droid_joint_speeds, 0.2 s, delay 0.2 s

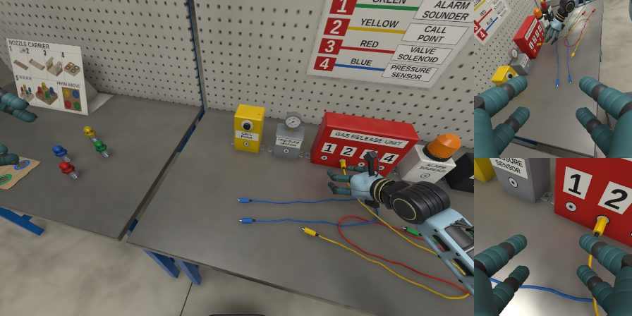R joints -20 51 8 125 42 -48 100, 496 -318 965, 75 17 -63, 25 -97 3, 51, tips 19 -33 131, 19 34 131, -19 34 131, -19 -34 131. L joints 18 57 37 112 -50 107 -145, 340 307 1280, 18 -87 -46, -93 0 -36, 51, tips 19 33 131, 19 -33 131, -19 -33 131, -19 33 131. Torso joints 759. Base. Head 0 48. Camera 131 0 1457, 67 0 -74, 0 -100 0

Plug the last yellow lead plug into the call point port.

[-0.54, 0.11, 0.33, 0.05, 0.99, 0.23, -1.14, 0.55, 0.000, 0.000, 0.000, 0.000, 0.000, 0.000, 0.000, 0.000, 0.000, 0.000, 0.000, 0.000, 0.00, 0.00, 0.00, 0.00, 0.00, 0.00, 0.00, 0.54, 0.000, 0.000, 0.000, 0.000, 0.000, 0.000, 0.000, 0.000, 0.000, 0.000, 0.000, 0.000, 0.000, 0.000, 0.000, 0.00, 0.00, 0.00]
